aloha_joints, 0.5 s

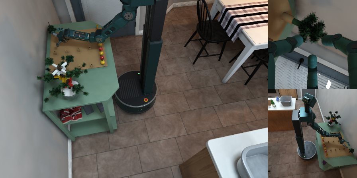R joints 14 39 61 -23 -66 45, 704 -292 931, 59 -79 -17, 2 -19 98, 38, tips 0 -28 153, 24 14 153, -23 14 152. Torso joints 639. Base. Camera 288 1121 2048, -12 -52 -85, -98 20 2
[0.246, 0.679, 1.062, -0.405, -1.158, 0.791, 0.26, 0.000, -0.028, 0.153, 0.024, 0.014, 0.153, -0.023, 0.014, 0.152, 0.639, 0.000, 0.000, 0.000]

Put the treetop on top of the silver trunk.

[0.247, 0.680, 1.090, -0.400, -1.184, 0.778, 0.26, 0.000, -0.027, 0.152, 0.024, 0.014, 0.153, -0.023, 0.014, 0.152, 0.611, 0.000, 0.000, 0.000]
